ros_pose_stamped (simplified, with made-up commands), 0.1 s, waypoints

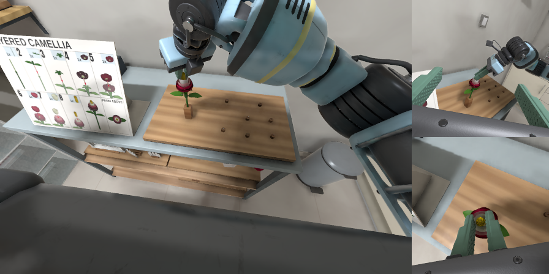R 565 123 213, 44 34 -83, 61 -79 0, 17. L 395 367 367, 64 -77 -7, -76 -64 7, 110. Base. Camera 209 9 448, 53 7 -85, 13 -99 0
right_pose: {position: {x: 0.5648, y: 0.1232, z: 0.2129}, orientation: {x: -0.906, y: -0.311, z: -0.274, w: 0.094}}
right_gripper: {position: 0.0168}
left_pose: {position: {x: 0.3953, y: 0.3674, z: 0.3671}, orientation: {x: 0.673, y: -0.287, z: 0.608, w: 0.310}}
left_gripper: {position: 0.1100}
base: {forward: 0.0000, left: 0.0000, turn_left: 0.000}

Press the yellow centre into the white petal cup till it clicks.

right_pose: {position: {x: 0.5659, y: 0.1247, z: 0.2243}, orientation: {x: -0.921, y: -0.315, z: -0.216, w: 0.074}}
right_gripper: {position: 0.0217}
left_pose: {position: {x: 0.3955, y: 0.3674, z: 0.3666}, orientation: {x: 0.673, y: -0.286, z: 0.608, w: 0.310}}
base: {forward: 0.0002, left: -0.0001, turn_left: 0.000}
